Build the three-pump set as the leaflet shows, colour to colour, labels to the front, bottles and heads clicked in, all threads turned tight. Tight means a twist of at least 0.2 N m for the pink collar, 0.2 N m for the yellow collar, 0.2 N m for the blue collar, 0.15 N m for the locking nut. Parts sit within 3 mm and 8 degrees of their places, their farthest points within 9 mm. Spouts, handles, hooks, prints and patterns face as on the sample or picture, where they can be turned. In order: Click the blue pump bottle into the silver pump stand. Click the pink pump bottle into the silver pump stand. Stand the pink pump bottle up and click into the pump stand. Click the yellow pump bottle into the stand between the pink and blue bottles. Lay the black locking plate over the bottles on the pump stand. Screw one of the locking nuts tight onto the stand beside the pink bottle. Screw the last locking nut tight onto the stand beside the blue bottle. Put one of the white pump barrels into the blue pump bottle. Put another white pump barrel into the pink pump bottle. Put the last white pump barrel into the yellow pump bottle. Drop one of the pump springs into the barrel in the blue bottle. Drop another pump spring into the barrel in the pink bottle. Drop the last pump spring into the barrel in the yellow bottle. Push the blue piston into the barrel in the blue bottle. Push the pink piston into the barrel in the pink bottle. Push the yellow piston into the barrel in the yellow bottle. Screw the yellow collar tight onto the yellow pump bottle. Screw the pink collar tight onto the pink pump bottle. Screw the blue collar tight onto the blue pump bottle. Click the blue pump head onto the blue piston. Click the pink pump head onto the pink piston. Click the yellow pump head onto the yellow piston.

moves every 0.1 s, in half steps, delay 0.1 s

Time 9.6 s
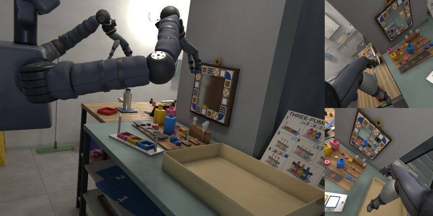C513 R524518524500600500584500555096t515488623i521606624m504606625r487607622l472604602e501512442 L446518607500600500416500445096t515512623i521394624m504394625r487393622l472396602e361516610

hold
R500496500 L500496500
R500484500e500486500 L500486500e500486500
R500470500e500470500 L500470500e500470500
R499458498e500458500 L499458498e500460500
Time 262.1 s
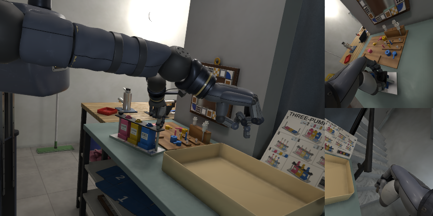C513 R553538389543590499590457495000t521544580i518547624m506544575r490540566l478539560e440500350 L508579523500600500491500400030t515475624i524430626m506430625r490460565l479460558e480506567

L499498503500498500500
Ll501501501
L500500500
hold
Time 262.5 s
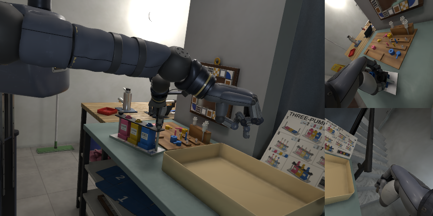C513 R553538389543590499590457496000t521544580i518547624m506544575r490540566l478539560e440500350 L508579523500600500498500400030t515475624i524430626m506430625r490460566l478461559e481505566

hold
hold
L500500500
hold
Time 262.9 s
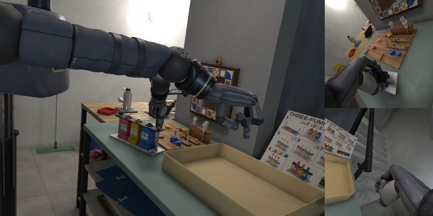C513 R553538389543590499590457496000t521544580i518547624m506544575r490540566l478539560e440500350 L508579522500600500498500400030t515475624i524430626m506430625r490460566l479461560e481505566

hold
L500500500500502500500t500499500i500503500m501501500e503484496
L500500500500504500500t500495500i500506500m501504500e503482496
L498498501500506500500i500506500m500504500e501482497
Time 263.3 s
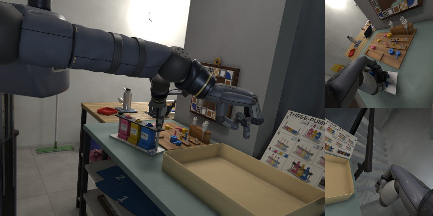C513 R553538389543590499590457496000t521544580i518547624m506544575r490540566l478539560e440500350 L508579522500600500498500400029t515475624i524431626m506430625r490460566l479461560e481504566

L498500501500512500500t500496500m500505500e500482500
L500500500500546500500t500499500m499500500
L500500500500582500500t500496498i499504498m500501499r500499498l500499499
L500500500500598500500t500494498i499505498m500501499r500500497l500500497
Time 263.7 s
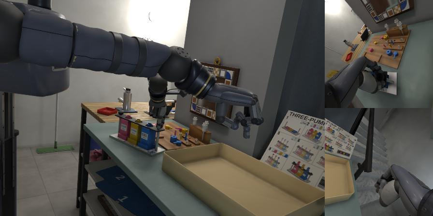C513 R553538389543590499590457495000t521544580i518547624m506544575r490540566l478539560e440500350 L508579522500600500481500402020t515471624i524436626m506435625r490460566l479461560e481500567

L500500500500600500500t500495499i499504499r500500497
L500498500500600500500t500495499m500502499r500500497l501500497
L500498500500600500500t501493498i500504499r500500497e450480573
L500500500498602501500t501492498m500503499r500500497l501499498e437494583
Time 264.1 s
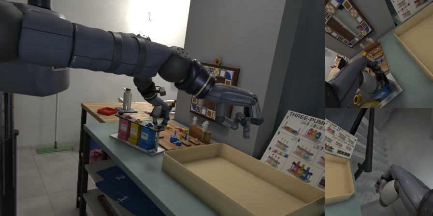C513 R553538389543590499590457496000t521544580i518547624m506544575r490540566l478539560e440500350 L508579523500600500420500441019t515470624i523437625m506435624r490460563l479461556e474496579

L500498500498602501500t501491498i499506499r500500497l500500498e427510585
L500498500500602500500m500504500l500500498e425522580
L500500500500600500500t501489497i499506498m500504499r500499497l500500498
L500500500500590500500t501487496i499507497m500505498l500499498
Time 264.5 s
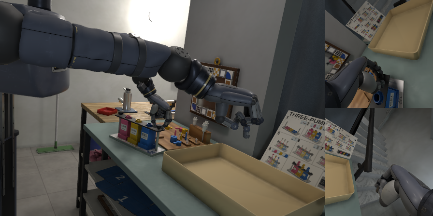C513 R553538389543590499590457496000t521544580i518547624m506544575r490540566l478539560e440500350 L508579523499600501401499513018t515470624i523438626m506436624r490460559l479460554e460497596

L499500498498578501500t500488497i499506498
L501500497498564501500i499507498r499499499l500499499e499456494
L502498499497536499500t501491498i499505499m500502500l500499499
L502498499499512498500i500504499r500499499
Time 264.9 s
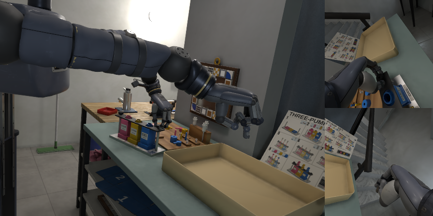C513 R553538389543590499590457496000t521544580i518547624m506544575r490540566l478539560e440500350 L507579523499600501425499566017t515470624i523438625m506437624r490459557l479459552e455491599

Lt501489497m500502499r500499499l500499499
Lt500488497i499505499m500503499
Lt500492498i499503499m500502499
L501500497500498500500t500498500i500501500m500501500
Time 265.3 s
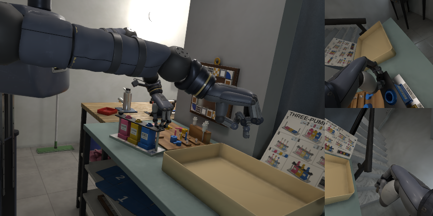C513 R553538389543590499590457496000t521544580i518547624m506544575r490540566l478539560e440501350 L508579523500600500428500570018t516470624i524438626m506437625r490458556l478458551e455490599

L499500498500486500500t500501500i500499500m500499500r500501500l500501501e492528511
L498500496501454502500t500502500i500497500m500497500e486568521
L500502500500426500500t501503500i500496500m500496500e495580512
L501500502499410498500t501504500i500495500m500495500
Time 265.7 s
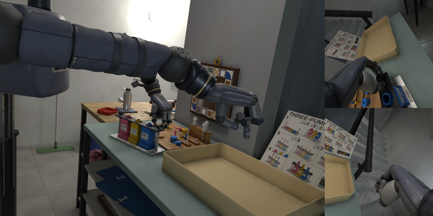C513 R553538389543590499590457496000t521544580i518547624m506544575r490540566l478539560e440500350 L507579522499600501415499552022t515473625i524436626m506435625r490459556l478459551e454497601

L503498501501400497500t500503500i500495500m500497501r500501502l501500501
L502498499502396499500r500501503
L501500497500396500500r500501507l501501505e569522433
L502500499500396500500l500501504e570512423
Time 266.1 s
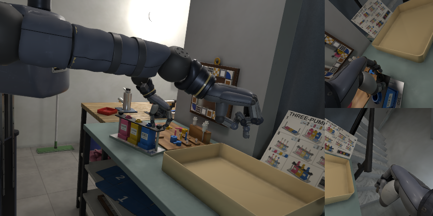C513 R553538389543590499590457496000t521544580i518547624m506544575r490540566l478539560e440501350 L508579523500600499402500481030t516476625i524431626m506431626r490460559l478459553e461507595

L500500500503398501500l500501502
L498502501503398501500r500500502l500500502e552526423
L497500499503396501500r500500502e547506426
L497500499503396501500e544476425
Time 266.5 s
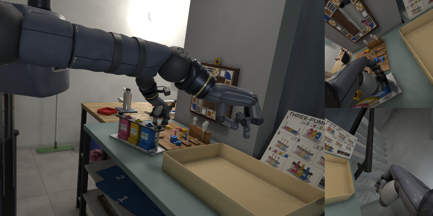C513 R553538389543590499590457495000t521544580i518547624m506544575r490540566l478539560e440500350 L508579523500600499442499418030t515476625i524430626m506431626r490460564l478460557e473511580

L500500500503400501500r500499502l500500502e538454430
L502498499503432501500e525458453
L500498500500472500500
Ll501501501
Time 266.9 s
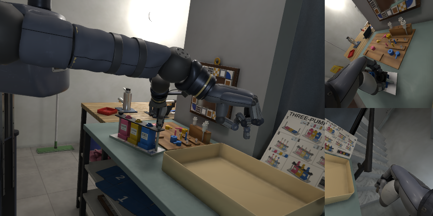C513 R553539389543590499590457496000t521544580i518547624m506544575r490540566l478539560e440500350 L508579522500600501498501400030t515476625i524430626m506431626r490459566l478460559e481504566

hold
hold
hold
L502500499500504500500t500495500i500506500m500506500
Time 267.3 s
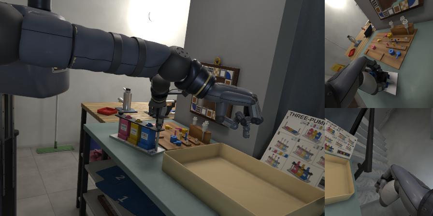C513 R553538389543590499590457496000t521544580i518547624m506544575r490540566l478539560e440501350 L508579523500600500499500400030t515476625i524430626m506431626r490459567l479461560e481504566

hold
L499500503500506500500t500495500i500506500
L499500503500512500500t500498499i500501499m500502499r500500499
L500500500500546500500t500494498i499502499m500503498r500500498l500500498
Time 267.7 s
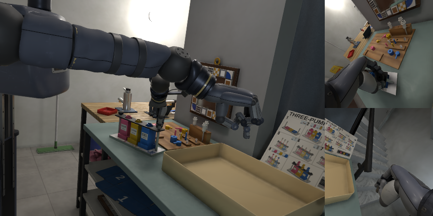C513 R553538389543590499590457496000t521544580i518547624m506544575r490540566l478539560e440501350 L508579523500600500494500400020t516472625i524436626m506436626r490459567l479461560e481504566

L500500500500580500500t500491497i499503499m500504498r500500497l500500497e486470530
L500498500500598500500t500494499i500502500m500502499r500500497l501500497
L498498501500602500500t499493498i500502499m500503499r500500497l501500497
L499500503500602500500r500500497e460476562
